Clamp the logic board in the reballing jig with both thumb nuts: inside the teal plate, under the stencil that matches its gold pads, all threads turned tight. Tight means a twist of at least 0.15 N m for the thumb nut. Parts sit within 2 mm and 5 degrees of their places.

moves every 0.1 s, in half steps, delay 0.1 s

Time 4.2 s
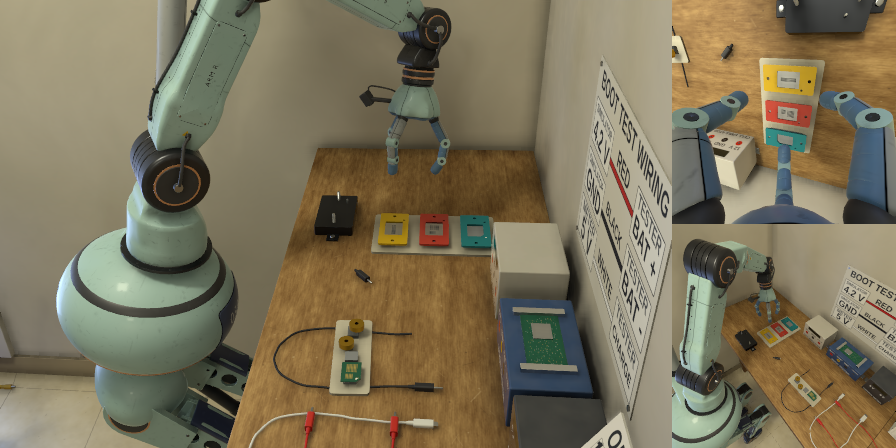C532 R529665567485596476562528574089t500447647i545526647m455526647e467565550

R539506476508562490500
R543510474508562490500
R548514471507562489500
R553522467506562487500
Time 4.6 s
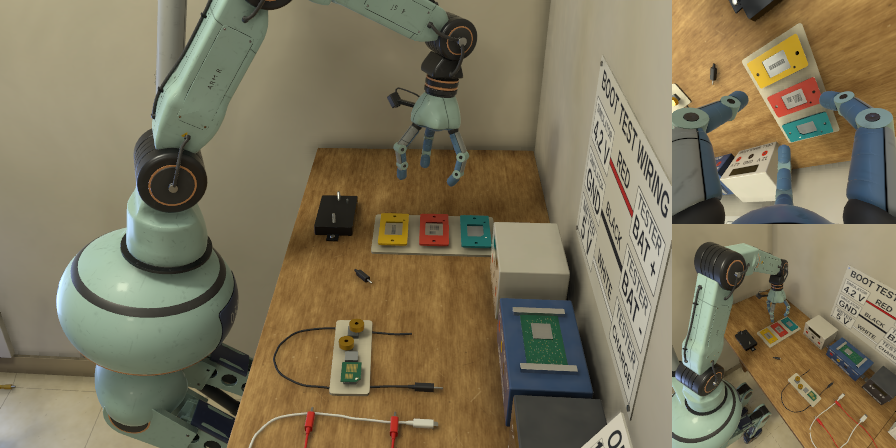C532 R538667562484598489591519537089t500447647i545526647m455526647e472568548

R564536463505562485500
R572552465502554485500
R570566480502532485500
R558570499502510485500
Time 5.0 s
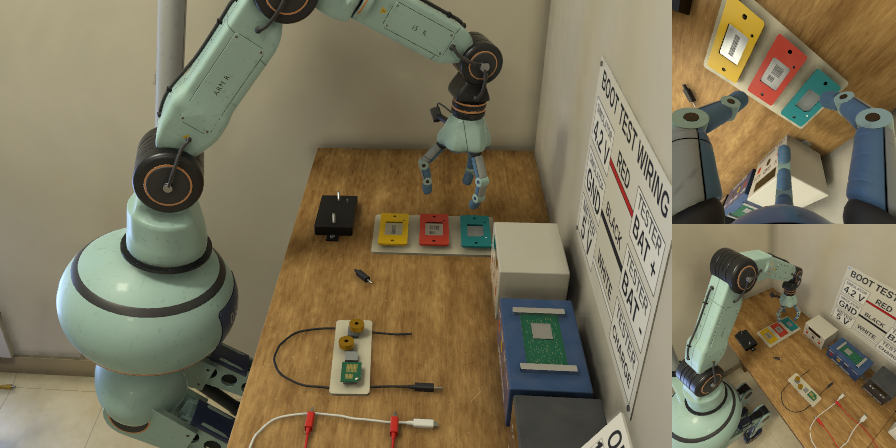C532 R552675554491600499599509492089t500447647i545526647m455526647e481573545

R544552506502500487500
R529528505499498491500
R514512503
R504504502501498497500
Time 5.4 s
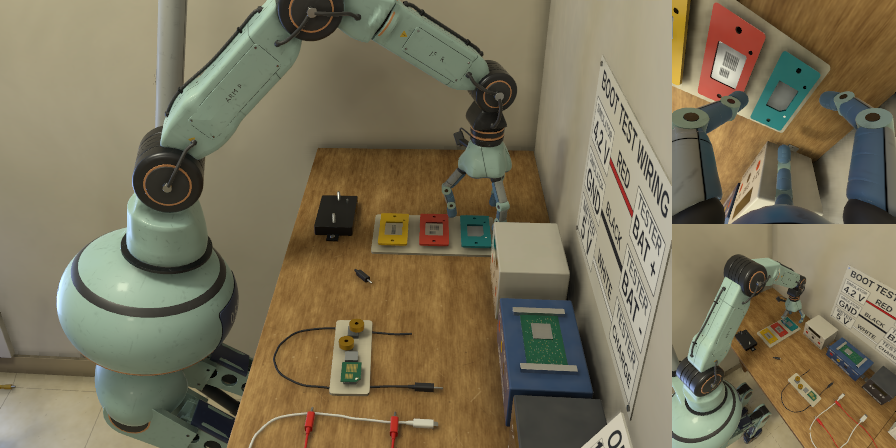C532 R563686555499600500599501487089t500447647i545526647m455526647e488580545

hold
hold
R500516504
R503532508
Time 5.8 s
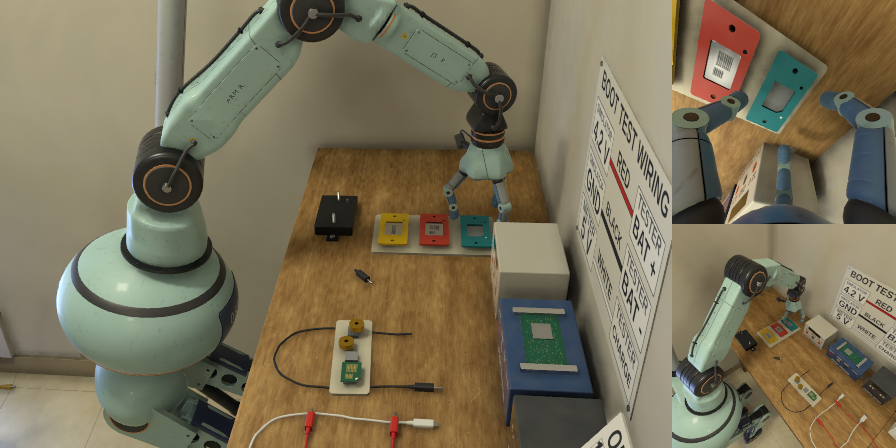C532 R563686555500600500599500488089t500447647i545526647m455526647e488580545

R501534506
R501530502
R500526500
R500522500
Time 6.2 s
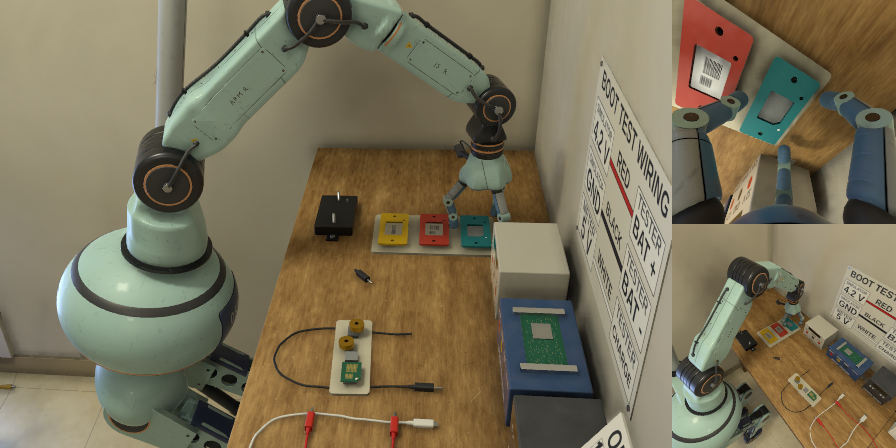C532 R563693556500600500599500488089t500447647i545526647m455526647e491583546

R500512500
R500504500
hold
Ri501500500
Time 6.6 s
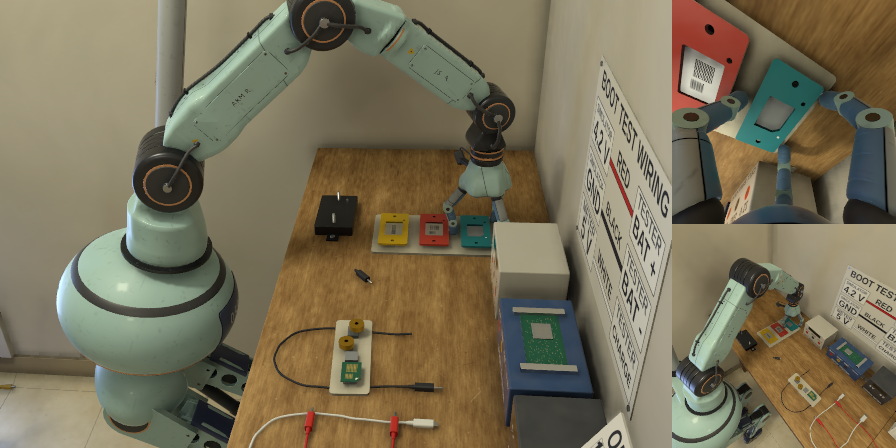C532 R563696556500600500599500488089t500447647i545526647m455526647e492584546

Rt500510500i493496500m507495500
Rt500509501i493495500
Rt500509501
Rt500508500i499498500m501499500
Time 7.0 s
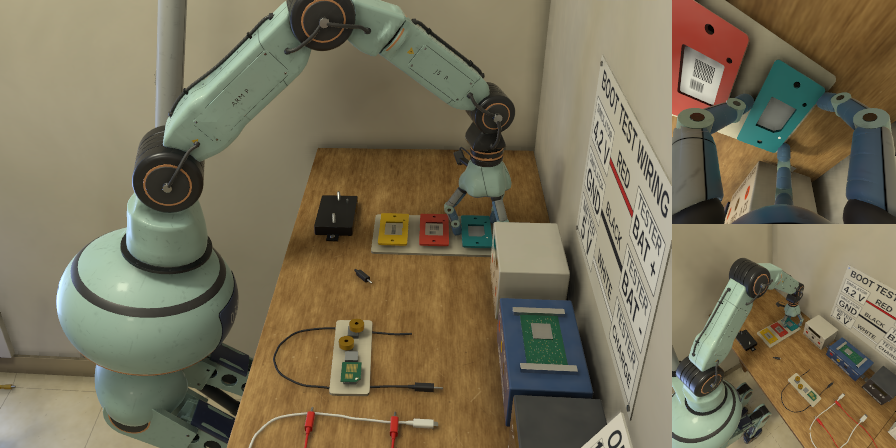C532 R563696556500600500599500488078t500454647i541524647m459524647e492584546

Rt500510499i502499500m498499500
Ri504499500m497499500
Ri504498500m496498500
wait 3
R502496499
R502488499
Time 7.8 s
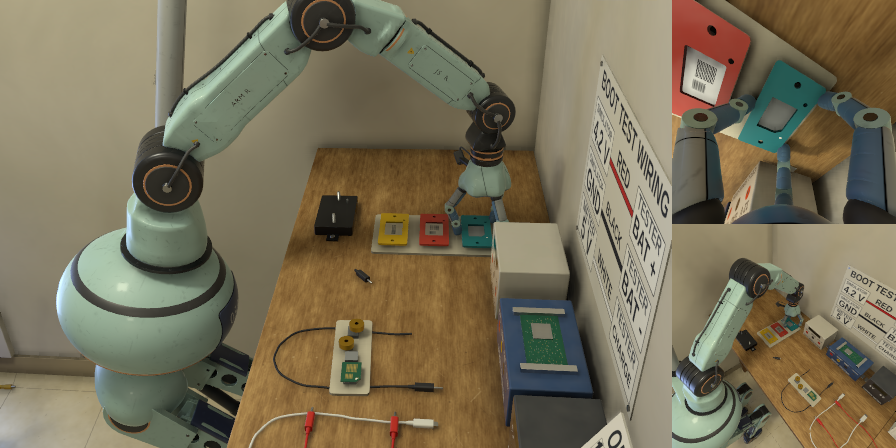C532 R563696556499600500599501488080t500456648i543525647m457525647e492584546

R500474500
R500464500
R500476500
R500492500
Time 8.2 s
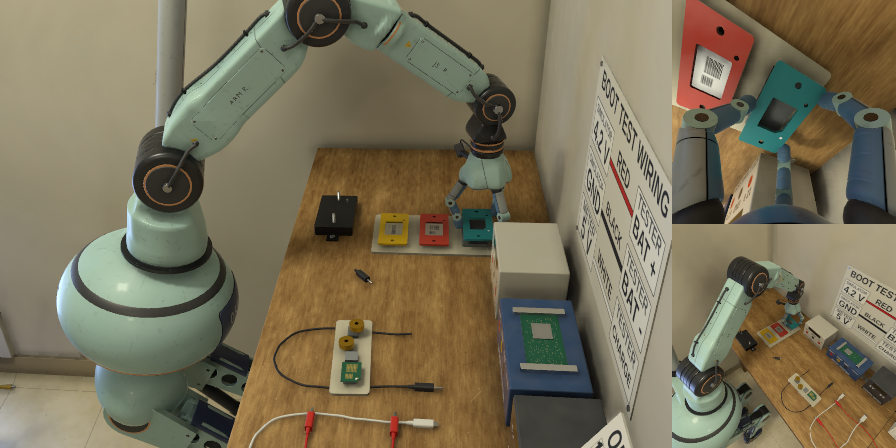C532 R563691556500600500599500488080t500457648i544525647m457525647e490582546

hold
hold
R494478501
R482456504
